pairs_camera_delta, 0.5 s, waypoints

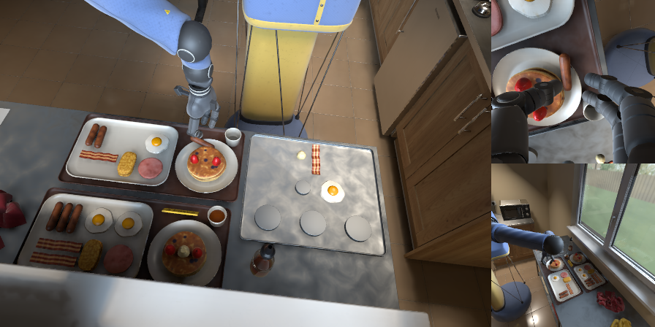R -139 -121 1029, -6 48 87, 45 -77 46, 32, tips 0 -28 176, 15 26 178, -15 26 178. Base. Camera 938, 7 -50 -86

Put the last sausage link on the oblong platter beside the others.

position x=+0 y=-1 z=-2 rotation rx=-0.9 ry=+2.0 rz=+4.0 grip=+1 thumb thumb_x=+0 thumb_y=+1 thumb_z=+0 index index_x=+0 index_y=-1 index_z=+0 middle middle_x=+0 middle_y=+0 middle_z=+0 | base forward=+0 left=+0 turn_left=+0.0
